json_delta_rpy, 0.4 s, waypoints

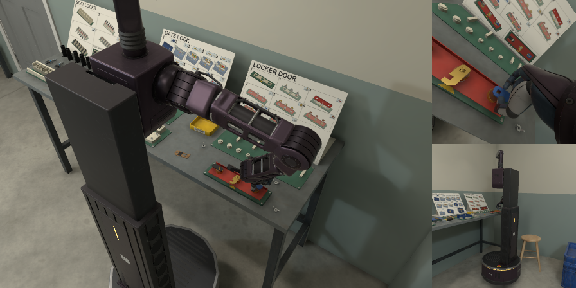R 246 -309 846, 0 4 -100, 100 -4 0, 10, tips 14 23 91, 15 53 92, 5 38 53, -8 35 47, -18 35 43. Base. Camera -494 -653 1803, 59 43 -68, 58 -81 0

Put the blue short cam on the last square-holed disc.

{"arm": {"position": {"x": -0.7, "y": -1.6, "z": -0.6}, "rotation": {"roll": 9.3, "pitch": 0.4, "yaw": -0.2}, "grip": 0.00, "thumb": {"thumb_x": 0.0, "thumb_y": 7.1, "thumb_z": -3.2}, "index": {"index_x": 2.0, "index_y": -7.6, "index_z": -3.3}, "middle": {"middle_x": 0.0, "middle_y": 0.0, "middle_z": -0.1}, "ring": {"ring_x": -0.2, "ring_y": -0.7, "ring_z": 0.5}, "little": {"little_x": 0.3, "little_y": 0.0, "little_z": -0.1}}, "base": {"forward": 0.1, "left": -0.1, "turn_left": 0.0}}
